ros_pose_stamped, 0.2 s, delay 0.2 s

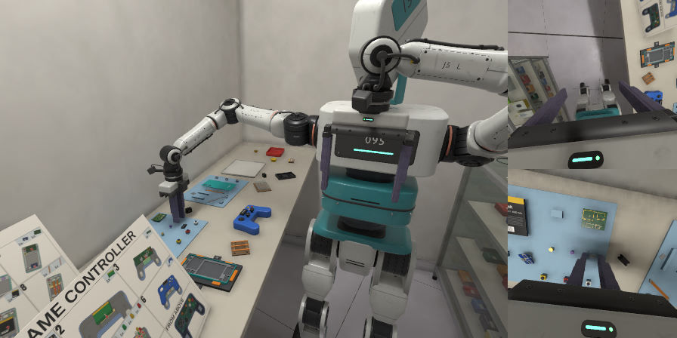R 213 -654 25, 0 0 -100, -99 -11 0, 28. L 373 -15 348, 0 0 -100, 0 -100 0, 128. Base. Camera 936 4 611, -84 -39 -38, -41 91 -1
right_pose: {position: {x: 0.2131, y: -0.6543, z: 0.0252}, orientation: {x: -0.746, y: 0.666, z: -0.001, w: 0.000}}
right_gripper: {position: 0.0278}
left_pose: {position: {x: 0.3727, y: -0.0153, z: 0.3482}, orientation: {x: 1.000, y: 0.000, z: 0.000, w: 0.000}}
left_gripper: {position: 0.1280}
base: {forward: 0.0000, left: 0.0000, turn_left: 0.000}

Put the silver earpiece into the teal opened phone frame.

right_pose: {position: {x: 0.2124, y: -0.6536, z: 0.0243}, orientation: {x: -0.746, y: 0.666, z: -0.001, w: 0.000}}
right_gripper: {position: 0.0137}
